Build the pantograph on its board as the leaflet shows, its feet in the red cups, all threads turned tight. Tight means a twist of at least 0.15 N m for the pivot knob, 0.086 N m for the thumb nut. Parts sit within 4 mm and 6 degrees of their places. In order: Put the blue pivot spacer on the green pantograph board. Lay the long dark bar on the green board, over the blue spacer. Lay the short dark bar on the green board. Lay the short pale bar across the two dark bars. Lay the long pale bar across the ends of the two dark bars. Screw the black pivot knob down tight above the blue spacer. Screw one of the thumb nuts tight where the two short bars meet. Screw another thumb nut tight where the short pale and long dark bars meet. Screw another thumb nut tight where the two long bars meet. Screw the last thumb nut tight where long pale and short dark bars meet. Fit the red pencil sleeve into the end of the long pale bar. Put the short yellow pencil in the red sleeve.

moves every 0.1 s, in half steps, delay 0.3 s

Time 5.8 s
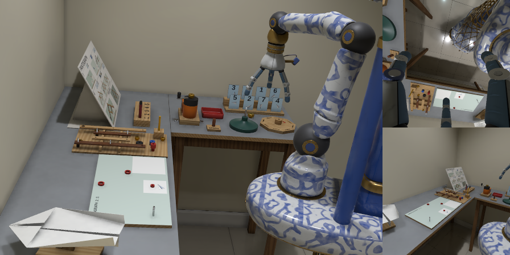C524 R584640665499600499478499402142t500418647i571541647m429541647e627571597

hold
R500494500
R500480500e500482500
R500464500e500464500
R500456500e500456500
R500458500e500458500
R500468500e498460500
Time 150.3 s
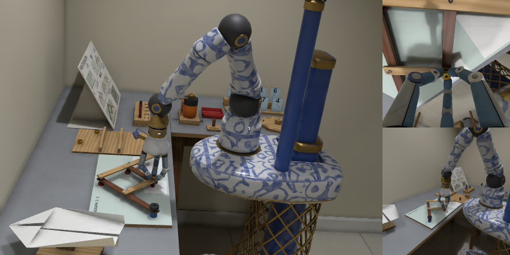C524 R489701605500600500594500534012t500487646i511505645m488511647e538574597

Ri479498488m516478487
hold
Ri479500488
Ri479500489m515477486
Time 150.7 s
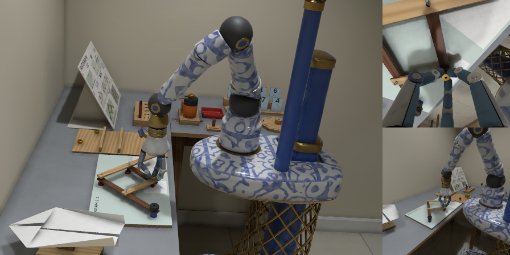C524 R489701605500600499600500510012t500487646i510505645m488512647e539575595

R500500500500502500500t500510495i487500494m512489493
Rt500502499i498499499m502497499
Rt500499500i501500500m500501500
Rt500498500i501500500m499500500
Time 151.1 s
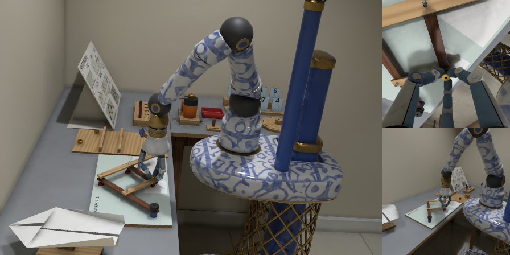C524 R489701605500600500600500509012t500487646i510506645m487512647e539575595

Rt500498500i501501500m498500500
Rt500498500i501502500m498500500
Rt500493500i506505500m493501499
Rt500493500i507505500m494500499
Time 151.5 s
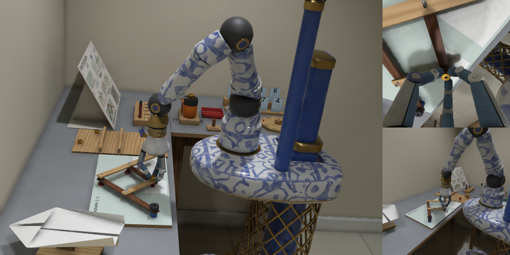C524 R489701605500600499600500508016t500485646i512505646m486514648e539575595

Ri506504501m496499499
hold
Rt500499500m500499500
Rm500499500
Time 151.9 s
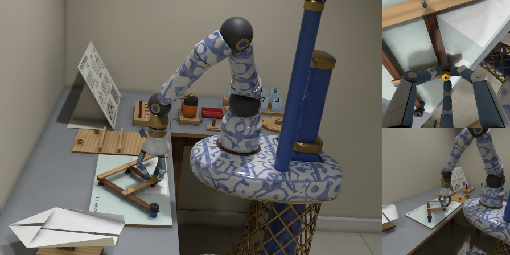C524 R489701605500600500600500508026t500479646i517509646m481514647e539575595

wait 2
R500486502
R498472504500496500500
R483466517502476500500
R464466534502452500500
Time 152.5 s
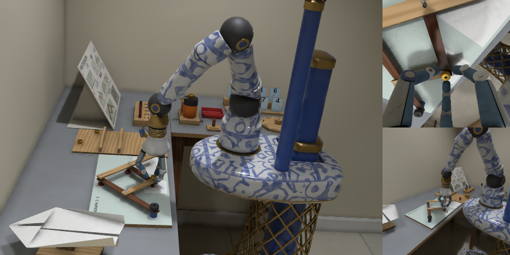C524 R489701605500600500600500508030t500477646i520511647m480512647e539575595

R444478554500426498500
R433492568500404498500
R427498573500392500500
R429500569500390500500e435508546
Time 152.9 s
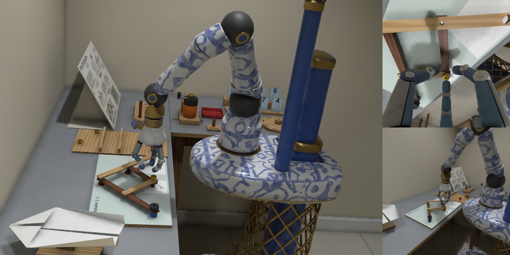C524 R484694610500600500595500532030t500477646i520511647m480512647e540572599

R431500567500388500500e439512544
R433500566500388500500
R435498564500388500500
R437500564500388500500
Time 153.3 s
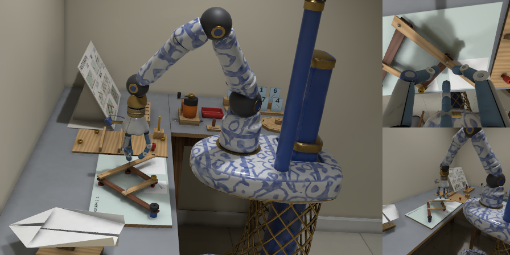C524 R469693625500600500543500590030t500477646i520511647m480512647e525572610

R440500562500390500500
R438500562500388502500
R438500562500388502500
R436498562500388500500
